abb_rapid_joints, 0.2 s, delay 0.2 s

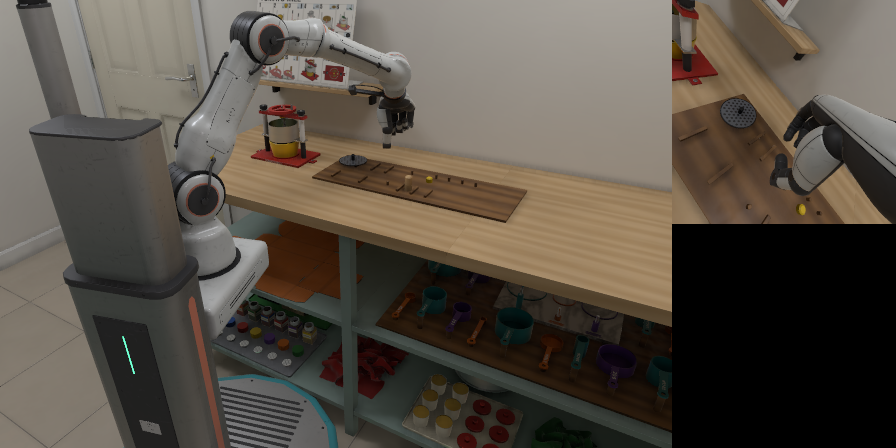R joints 36 29 85 25 50 -79, 677 -317 964, 2 0 -100, 99 11 2, 15, tips 24 41 155, 24 92 157, 9 62 105, -14 57 94, -30 56 85. Torso joints 467. Base. Camera -795 -582 1495, 84 25 -48, 27 -96 -3
MoveAbsJ [36.4,28.7,84.7,24.8,50.4,-79.0], vmax, fine, tool0;
g_MoveTo 15.0;
Set_thumb [24.1,40.6,154.8];
Set_index [24.3,92.0,157.0];
Set_middle [8.9,61.9,105.4];
Set_ring [-13.9,57.2,93.7];
Set_little [-30.4,55.5,85.0];
Set_torso [467.1];
Set_base [0.0,0.0,0.0];

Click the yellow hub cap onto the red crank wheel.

MoveAbsJ [43.5,37.6,74.8,25.5,61.1,-95.5], vmax, fine, tool0;
g_MoveTo 14.9;
Set_thumb [24.2,40.9,154.8];
Set_index [24.0,92.1,157.0];
Set_middle [8.1,62.0,105.7];
Set_ring [-14.8,57.3,93.7];
Set_little [-29.7,55.6,84.7];
Set_base [0.2,0.1,0.0];
